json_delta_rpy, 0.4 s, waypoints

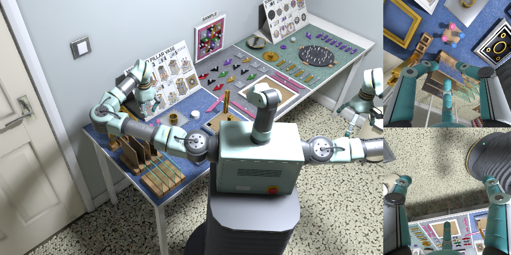R 304 -450 255, 0 0 -100, 0 100 0, 142, tips 0 -82 147, 71 41 147, -71 41 147. L 391 456 194, 0 -1 -100, 37 -93 1, 39, tips 0 28 147, 24 -14 147, -24 -14 146. Base. Camera -768 202 1329, 68 3 -73, 5 -100 1

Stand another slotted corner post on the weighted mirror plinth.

{"right": {"position": {"x": 0.0, "y": 0.3, "z": 0.1}, "thumb": {"thumb_x": 0.0, "thumb_y": 0.1, "thumb_z": 0.0}, "middle": {"middle_x": 0.1, "middle_y": 0.0, "middle_z": 0.0}}, "left": {"position": {"x": -7.3, "y": 145.2, "z": 3.1}, "rotation": {"roll": 0.6, "pitch": 0.1, "yaw": 22.9}, "index": {"index_x": 0.3, "index_y": 0.6, "index_z": 0.2}, "middle": {"middle_x": 0.1, "middle_y": 0.0, "middle_z": 0.1}}, "base": {"forward": -0.1, "left": 0.1, "turn_left": 0.0}}
